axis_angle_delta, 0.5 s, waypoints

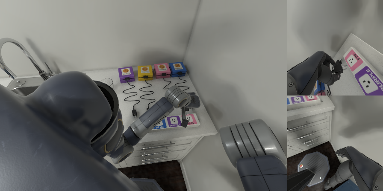R 213 -196 59, -45 29 -84, 89 10 -45, 96, tips 15 -12 123, 21 106 124, 4 106 125, -13 107 122, -28 104 102. L 514 193 98, 24 33 -91, -82 58 -1, 11, tips 15 -29 124, 16 -64 125, 6 -45 63, -10 -43 56, -22 -42 51. Base. Head 48 51. Camera 84 57 677, 42 47 -78, 74 -67 0

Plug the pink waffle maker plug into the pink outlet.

right position: 0.0 0.0 0.0
left position: -0.6 -3.9 0.6; rotation: 0.81 -0.58 0.03 25.4; gripper: 0.0; thumb: 0.2 -1.7 -0.6; index: 0.2 1.8 -0.6; middle: 0.0 0.0 0.0; ring: 0.0 0.0 0.0; little: 0.1 0.1 0.1
base: 0.0 0.0 0.0
head: -0.1 0.0
